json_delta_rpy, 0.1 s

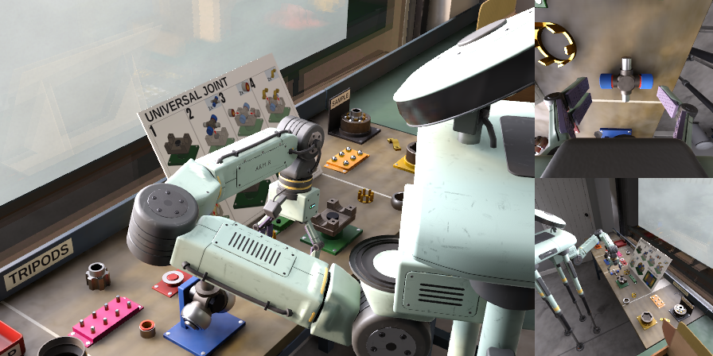R 433 -316 45, 5 11 -99, -92 40 -1, 104. Base. Camera 236 847 876, 17 -86 -49, -98 -20 0

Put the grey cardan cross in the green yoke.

{"arm": {"position": {"x": -1.2, "y": 0.7, "z": -3.2}}}
